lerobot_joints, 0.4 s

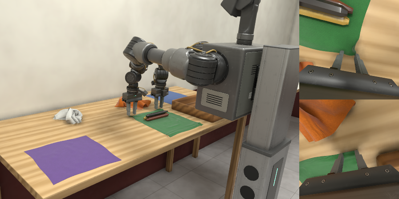R joints 91 9 -113 65 -69 11 -30, 616 -142 825, 0 0 -100, -3 -100 0, 35. L joints 95 -2 -127 61 -59 22 -25, 620 80 825, 0 0 -100, 3 100 0, 33. Torso joints 701. Base. Camera -481 1079 1346, 67 -69 -28, -70 -71 7
{"right_j1.pos": 91.5, "right_j2.pos": 9.4, "right_j3.pos": -113.3, "right_j4.pos": 65.4, "right_j5.pos": -69.4, "right_j6.pos": 10.5, "right_j7.pos": -30.5, "right_grip.pos": 31, "left_j1.pos": 95.5, "left_j2.pos": -1.8, "left_j3.pos": -126.8, "left_j4.pos": 60.7, "left_j5.pos": -59.2, "left_j6.pos": 22.2, "left_j7.pos": -24.9, "left_grip.pos": 30, "t1.pos": 701.0, "forward.pos": 0.0, "left.pos": 0.0, "turn_left.pos": 0.0}

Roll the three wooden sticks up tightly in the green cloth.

{"right_j1.pos": 90.2, "right_j2.pos": 9.3, "right_j3.pos": -113.9, "right_j4.pos": 64.2, "right_j5.pos": -68.4, "right_j6.pos": 10.1, "right_j7.pos": -31.3, "right_grip.pos": 31, "left_j1.pos": 94.0, "left_j2.pos": -2.1, "left_j3.pos": -127.2, "left_j4.pos": 59.6, "left_j5.pos": -58.4, "left_j6.pos": 21.6, "left_j7.pos": -25.2, "left_grip.pos": 30, "t1.pos": 701.1, "forward.pos": 0.0, "left.pos": 0.0, "turn_left.pos": 0.0}
